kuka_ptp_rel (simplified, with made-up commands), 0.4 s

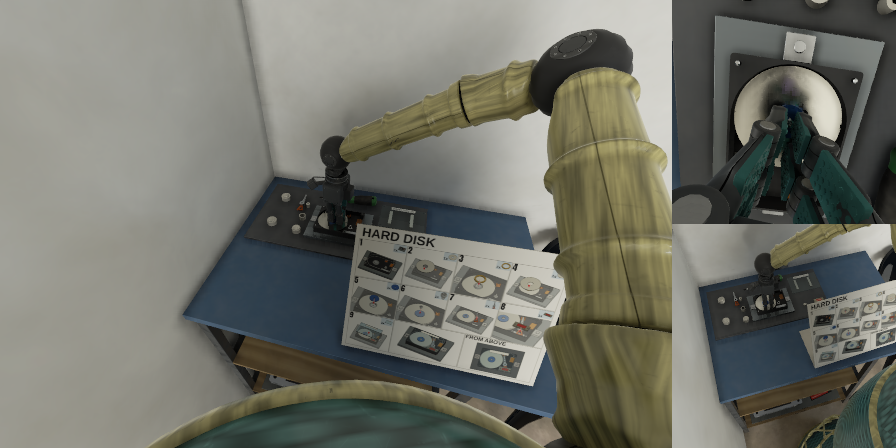R joints 111 25 47 95 110 56 -3, 781 -101 55, 0 0 -100, 86 -51 0, 7. Torso joints 669. Base. Head -8 46. Camera 130 -12 699, 69 -9 -72, -13 -99 0

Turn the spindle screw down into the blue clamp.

PTP_REL {A1 3.06, A2 -3.39, A3 -4.93, A4 0.60, A5 4.23, A6 -4.10, A7 43.90}
GRIP(0.0)
